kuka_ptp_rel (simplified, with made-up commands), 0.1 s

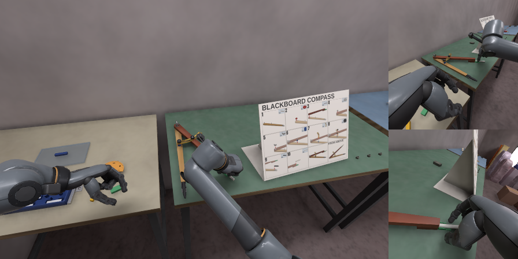R joints 15 9 -26 99 -25 -109 111, 548 -213 42, 25 6 -97, 8 -100 -4, 11, tips 17 27 123, 25 65 125, 6 44 75, -13 40 66. L joints 81 96 -99 135 107 -19 18, 450 150 143, -25 -44 -86, -87 50 0, 12, tips 17 -26 124, 25 -66 125, 6 -44 75, -13 -40 66. Torso joints 646. Base. Head -10 39. Camera 134 -16 612, 76 -14 -64, -18 -98 0

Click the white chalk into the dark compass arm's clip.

R: PTP_REL {A1 -0.23, A2 0.00, A3 -0.05, A4 -0.24, A5 -0.03, A6 0.41, A7 0.21}
L: PTP_REL {A1 0.02, A2 0.00, A3 -0.01, A4 0.03, A5 -0.07, A6 0.01, A7 0.07}
L: GRIP(12.5)
